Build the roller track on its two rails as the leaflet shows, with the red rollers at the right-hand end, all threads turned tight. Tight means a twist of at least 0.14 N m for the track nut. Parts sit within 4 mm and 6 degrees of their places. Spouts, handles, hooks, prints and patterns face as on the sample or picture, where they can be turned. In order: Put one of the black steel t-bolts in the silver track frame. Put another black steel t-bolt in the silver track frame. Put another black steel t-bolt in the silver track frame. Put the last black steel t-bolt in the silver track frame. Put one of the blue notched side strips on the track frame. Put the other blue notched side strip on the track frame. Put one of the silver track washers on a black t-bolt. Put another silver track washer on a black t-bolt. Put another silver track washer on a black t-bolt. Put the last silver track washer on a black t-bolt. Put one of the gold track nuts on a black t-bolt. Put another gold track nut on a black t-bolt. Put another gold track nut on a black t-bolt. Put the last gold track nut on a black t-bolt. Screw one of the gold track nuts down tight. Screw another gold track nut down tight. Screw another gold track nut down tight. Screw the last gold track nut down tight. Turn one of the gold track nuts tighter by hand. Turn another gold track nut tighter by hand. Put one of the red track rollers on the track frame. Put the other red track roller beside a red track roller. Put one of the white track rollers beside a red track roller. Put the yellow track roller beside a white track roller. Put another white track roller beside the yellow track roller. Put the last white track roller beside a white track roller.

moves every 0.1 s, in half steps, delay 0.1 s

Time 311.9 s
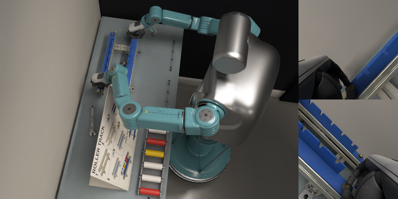C565 R496879521501600500402501520001t518535605i519557607m507544571e590841514 L452877442497600491597500474002t518467606i518443607m507456571e495805372

R501500499500618500500t501509496m500500497e445512433 L499498501471562519500t500490495m500500497
R501500499501618499500t501508496i502492495m500500497e430486449 L497498500488526508500i501509496m500500497
R501498499501618499500t501507497i502492496m500500497 Lt500491495i501508496m500500497
R501498499501616499500i501493496m500500497 L499500499t500492495i502507496m500500497
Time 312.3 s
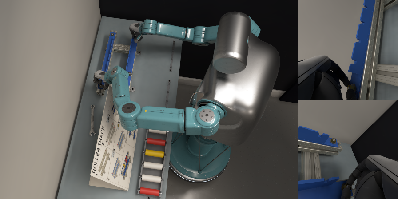C565 R496878521500600499451501587001t518535606i519557608m507544567e581843501 L452877442479595476575500434001t518467607i518443608m507456567e494802371

R501498499501578499500t501506497m500500497 Lt500493496
R501500499503532497500i500494497m500501498 Li501506497m500499498
hold
R500500500500500500500t501505498m500501499 Lm500499499
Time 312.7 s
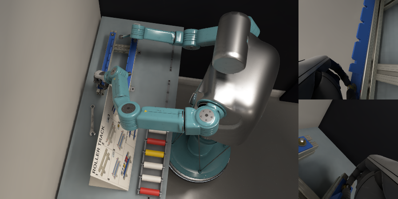C565 R496878521500600499506501600001t518534606i518557608m507544563e568838492 L451877442479595476575500434002t518466606i519443608m507456564e494802371

Lt500494497i501505497
hold
Ri501495497 Lt500496498i501504498
R500500500500504500500t500502499i500498499 L500500500499504501500t500498499i500502499
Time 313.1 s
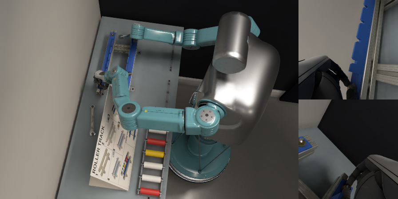C565 R496878521500600500506500600002t518534606i518557608m507545563e568838492 L451877442479595476575500434002t518466606i519443608m507455563e494802371

R500500500500508500500t500499500i500501500 L500500500496506504500t500501500i499500500
R500500500500502500500 L500500500499500501500i499499500
R500500500500490500500t500498500i500501500 L500502500504490496500t500502500i500498500
R499500501500454500500t500497501i500502500e539522531 L500502500518464487500t500503500i500497500
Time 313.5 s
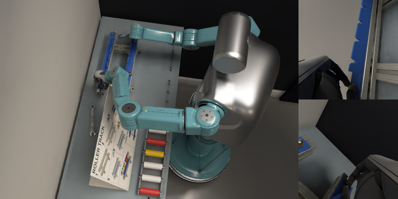C565 R496878521500600500508500600004t518533606i518559608m507545563e567837492 L451877442477594475574500433003t518467607i518442608m507455563e494802371

R499500504500414500500t500496500i500504500 L500500497533434479500t500505501i500496500
R500500503500390500500 L501500499539414482500t500504500e506520505
R499500501500384500500t500499499i499503499m500499504 L500500497535406489500t500501500i500497500m500501503
R497500500500384500500t500501500m500499507 L501502499523402496500t499498500i499498500m500500506
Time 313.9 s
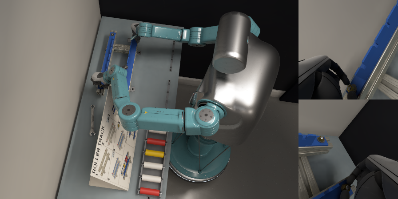C565 R496878522500600500457500590009t518529606i518562608m507545563e579843501 L452877442496599490595500470010t518472607i518438608m507455563e495805372

R497500500499384501500i500501500m500498507 L503502500510400501500m500500506e524516574
R497498500497386500500m499500506 L504500501501432501500m500500506
R496498502497388500500m499500505 L503498500499472501500m500501505
R496496499499390501500 L500500497m500501504
